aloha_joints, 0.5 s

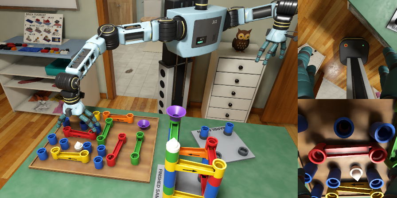R joints 93 116 -112 65 -83 72 80, 136 -740 70, 0 0 -100, 67 75 0, 112, tips 19 -82 121, 19 82 121, -19 82 121, -19 -82 121. L joints 111 36 -91 105 -71 97 -20, 423 102 305, 0 0 -100, 0 -100 0, 112, tips 19 66 131, 19 -66 131, -19 -66 131, -19 66 131. Torso joints 689. Base. Camera 867 -847 661, -70 45 -55, 54 84 1
[1.932, 0.636, -1.584, 1.834, -1.236, 1.688, -0.355, 1.00, 0.019, 0.066, 0.131, 0.019, -0.066, 0.131, -0.019, -0.066, 0.131, -0.019, 0.066, 0.131, 1.624, 2.019, -1.954, 1.136, -1.445, 1.253, 1.402, 1.00, 0.019, -0.082, 0.121, 0.019, 0.082, 0.121, -0.019, 0.082, 0.121, -0.019, -0.082, 0.121, 0.689, 0.000, 0.000, 0.000]

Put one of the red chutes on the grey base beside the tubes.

[1.932, 0.637, -1.584, 1.834, -1.236, 1.688, -0.355, 1.00, 0.019, 0.066, 0.131, 0.019, -0.066, 0.131, -0.019, -0.066, 0.131, -0.019, 0.066, 0.131, 1.657, 1.972, -2.077, 1.081, -1.391, 1.177, 1.381, 1.00, 0.019, -0.072, 0.128, 0.019, 0.072, 0.128, -0.019, 0.073, 0.127, -0.019, -0.073, 0.127, 0.689, 0.000, 0.000, 0.000]
